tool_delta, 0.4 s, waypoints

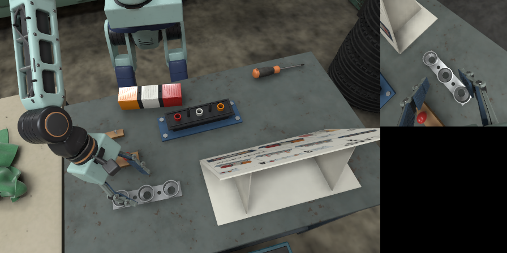R -163 639 199, 40 91 -11, -29 1 -96, 75. Camera 720, -3 86 50, 100 4 0

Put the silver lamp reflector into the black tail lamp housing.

R498501504499500500499
